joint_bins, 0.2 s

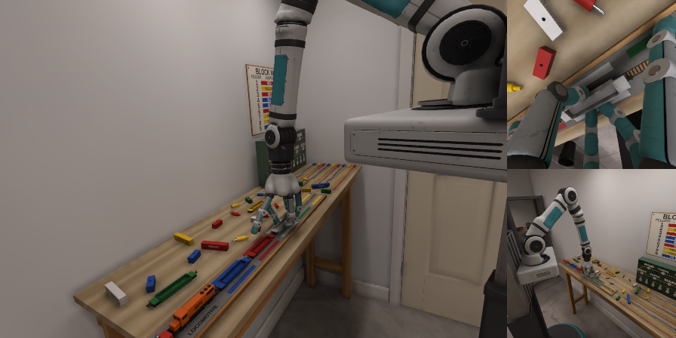R joints -20 43 127 21 11 159, 413 148 30, -2 7 -100, -94 -34 0, 21, tips 0 -18 147, 104 -34 137, 11 15 147, -11 15 147, -103 -34 137. Torso joints 822. Base. Camera -109 619 370, 78 -57 -24, -60 -79 -9

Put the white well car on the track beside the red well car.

128 129 128 129 127 127 9 128 128 128 128 128 129 128 128 128 128 128 128 128 128 128 128 128 128 128
